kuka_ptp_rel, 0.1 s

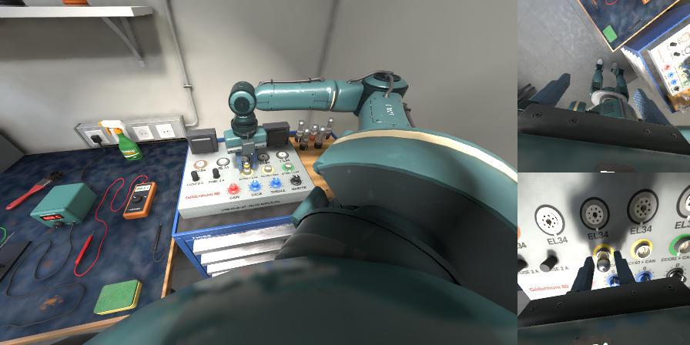R joints 95 78 -97 118 90 -88 74, 377 -348 90, 1 0 -100, -55 -84 0, 35. L joints 162 21 -125 74 -28 110 -137, 360 142 491, 0 0 -100, 0 -100 0, 110. Torso joints 486. Base. Head -49 44. Camera 82 -62 458, 46 -54 -70, -76 -65 0

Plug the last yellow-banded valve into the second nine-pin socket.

R: PTP_REL {A1 2.65, A2 -0.05, A3 -0.62, A4 -0.06, A5 1.43, A6 -1.46, A7 -0.03}
